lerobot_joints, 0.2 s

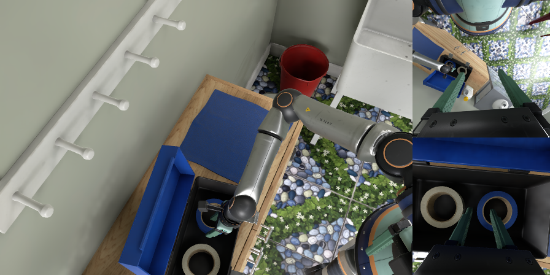R joints 58 62 -87 106 46 -68 -90, 439 -345 59, 29 -19 -94, -57 -82 -1, 42. L joints 160 0 -110 64 -20 108 -117, 284 -20 615, 0 0 -100, 0 100 0, 80. Torso joints 434. Camera 568 -1 1208, -16 -48 -86, -95 33 -1
{"right_j1.pos": 57.7, "right_j2.pos": 62.4, "right_j3.pos": -87.1, "right_j4.pos": 105.9, "right_j5.pos": 46.3, "right_j6.pos": -67.7, "right_j7.pos": -90.4, "right_grip.pos": 52, "left_j1.pos": 160.1, "left_j2.pos": -0.2, "left_j3.pos": -109.7, "left_j4.pos": 63.5, "left_j5.pos": -19.6, "left_j6.pos": 108.3, "left_j7.pos": -117.2, "left_grip.pos": 100, "t1.pos": 434.3}

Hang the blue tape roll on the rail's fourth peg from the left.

{"right_j1.pos": 57.2, "right_j2.pos": 60.8, "right_j3.pos": -90.0, "right_j4.pos": 102.6, "right_j5.pos": 44.7, "right_j6.pos": -64.3, "right_j7.pos": -89.2, "right_grip.pos": 52, "left_j1.pos": 160.1, "left_j2.pos": -0.1, "left_j3.pos": -109.7, "left_j4.pos": 63.6, "left_j5.pos": -19.6, "left_j6.pos": 108.3, "left_j7.pos": -117.2, "left_grip.pos": 100, "t1.pos": 434.4}
